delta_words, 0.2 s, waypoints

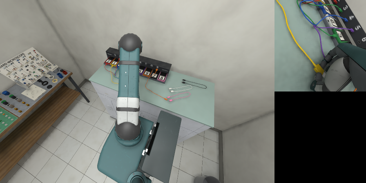R -26 790 617, 12 99 2, -12 0 99, 6, tips 18 31 105, 19 59 105, 7 44 71. Base. Head -66 55. Camera 784, 0 82 57, 100 0 0

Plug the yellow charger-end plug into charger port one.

R away 1 ccw 3 tipright 2 close 6t501507498i501493498m500500497 B500500500
